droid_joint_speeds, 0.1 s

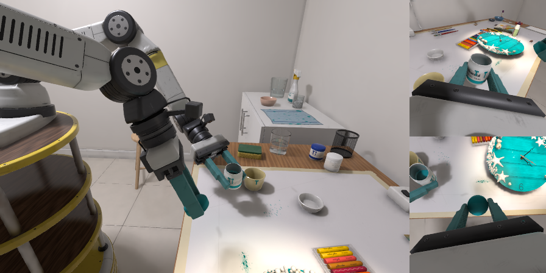R joints 46 60 64 99 89 -54 -140, 730 -232 889, 42 -6 -91, 18 -97 14, 51. L joints 5 67 12 82 110 35 15, 824 -86 839, 59 -71 -39, -80 -60 -11, 47. Camera 762 -544 1178, -4 91 -42, 100 5 2

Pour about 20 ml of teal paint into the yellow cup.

[0.00, 0.00, 0.00, 0.00, 0.00, 0.00, 0.00, 0.63, -0.07, -0.13, -0.25, -0.33, -0.69, -0.42, 0.58, 0.66]
